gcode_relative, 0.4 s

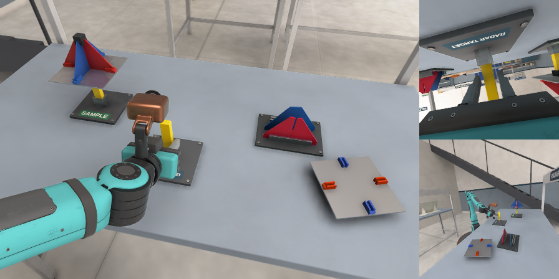R 428 -396 75, 83 -38 -41, 41 91 0, 37. Base. Camera -31 -393 557, 67 -16 -72, -22 -98 1

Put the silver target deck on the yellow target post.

G91 G1 X-6.6 Y2.8 Z2.7
